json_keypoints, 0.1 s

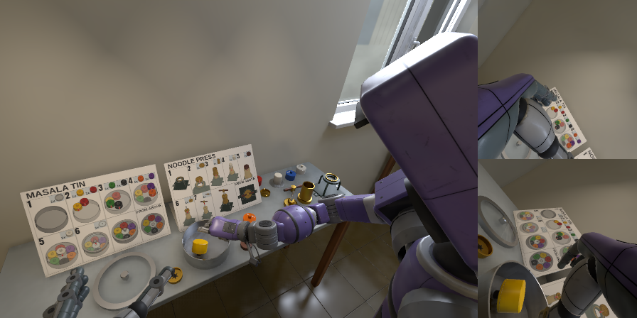R 529 -103 973, 60 -21 -77, 76 43 48, 47, tips 15 4 124, 15 89 125, 6 43 74, -10 40 66. L 428 245 1333, 47 -86 -18, -87 -49 10, 96, tips 15 12 123, 21 -106 124, 4 -106 125, -13 -107 122. Base. Camera 235 318 1631, 37 -75 -55, -88 -47 6
{"right": {"points": [456.5, -76.8, 1064.6, 503.4, -116.9, 956.4, 554.5, -88.2, 988.6], "thumb": [15.1, 4.4, 124.1], "index": [15.2, 89.1, 125.4], "middle": [6.3, 43.4, 74.1], "ring": [-9.9, 40.4, 66.2]}, "left": {"points": [371.9, 349.0, 1355.4, 377.9, 216.9, 1339.0, 478.4, 273.8, 1327.6], "thumb": [15.0, 12.0, 123.1], "index": [21.1, -105.6, 124.2], "middle": [4.0, -106.2, 125.3], "ring": [-12.6, -106.9, 121.5]}, "base": [0.0, 0.0, 0.000]}

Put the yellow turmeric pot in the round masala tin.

{"right": {"points": [448.3, -68.4, 1053.8, 502.2, -114.7, 951.5, 548.9, -77.0, 980.8], "thumb": [15.0, 5.0, 124.4], "middle": [6.3, 43.4, 74.2], "ring": [-9.9, 40.5, 65.8]}, "left": {"points": [372.0, 349.0, 1355.0, 378.0, 216.8, 1338.7, 478.5, 273.7, 1327.2]}}
